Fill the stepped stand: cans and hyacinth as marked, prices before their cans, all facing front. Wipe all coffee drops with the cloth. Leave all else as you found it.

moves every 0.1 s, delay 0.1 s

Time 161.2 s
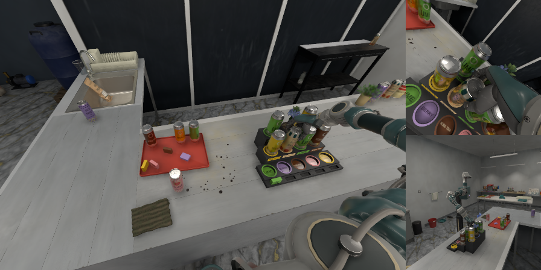C547 R609638381496600499455499589047t515514625i524578626m507575625r490543556l478541551e613557286 E472546

Rt500499500i500501500m500501500
Rt500499500i500501500m500501500
Rt500499500i500502500m500502500
Rt500498500i500502500m500502500
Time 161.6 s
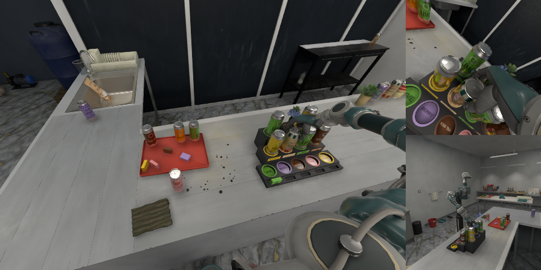C547 R609638381496600499455499589051t515512625i524580626m507577625r490543556l478542551e613557286 E472546

Rt500495500i500505500m500507500r500499501l500499501
Rm500509500r500499502l500499504
Rt500498500m500508500r500498506l500499503
Rm500502500r500499504l501499505
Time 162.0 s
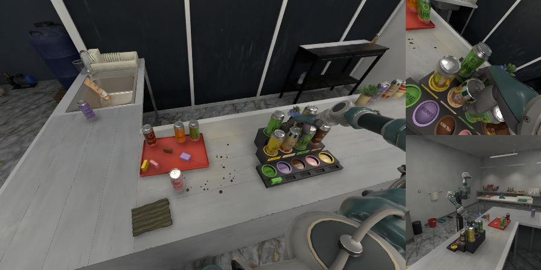C547 R609638381496600499455499589063t515507625i524585626m507585625r490542557l478540553e613557286 E472546

R499497498t500499500i500502500m500501500l501499504
R499487498r500500502l501499504
R499476498l500500502
R499471498r500500502l500500502
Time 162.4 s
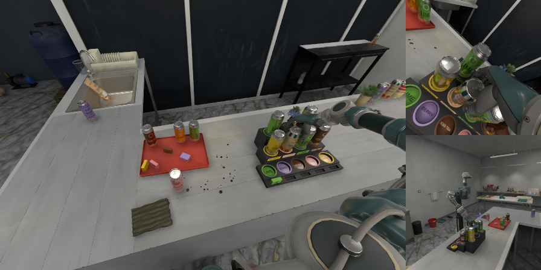C547 R609635381496600499455499589065t515507625i524587626m507587625r490541562l479539558e613556285 E472546

R498474498r500500502
R499484498
Rr500500502
hold
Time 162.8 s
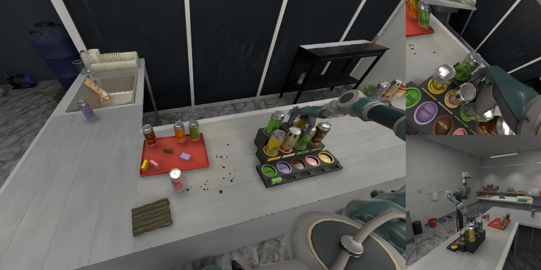C547 R609627381496600499455499589066t515506625i524587626m507587625r490541564l478539560e614555283 E472546

hold
hold
hold
Re500505501
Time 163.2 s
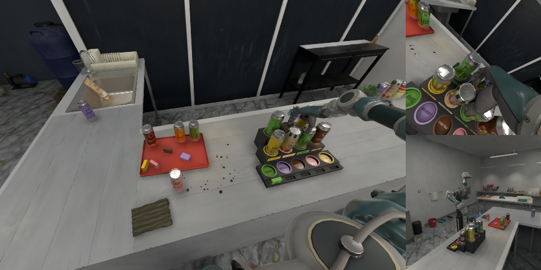C547 R609627381496600499455499589066t515506625i524587626m507587625r490541565l478539560e614555283 E472546

hold
hold
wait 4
R498500498
hold
